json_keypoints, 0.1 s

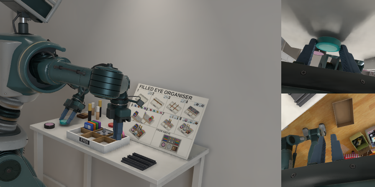R 298 -302 159, 0 0 -100, -5 -100 0, 13. L 327 322 27, -61 -20 -77, 31 -95 0, 51. Base. Camera -296 -1292 604, 56 80 -23, 83 -56 7
{"right": {"points": [298.5, -302.3, 279.3, 299.2, -285.3, 159.4, 297.5, -318.2, 159.3]}, "left": {"points": [400.0, 345.2, 119.0, 337.9, 288.0, 26.7, 315.9, 355.2, 26.9]}, "base": [0.0, 0.0, 0.000]}

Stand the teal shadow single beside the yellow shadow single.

{"right": {"points": [298.3, -302.2, 279.5, 299.0, -285.1, 159.6, 297.4, -318.0, 159.4]}, "left": {"points": [398.2, 328.5, 153.2, 340.9, 275.3, 56.4, 320.3, 338.4, 56.7]}}
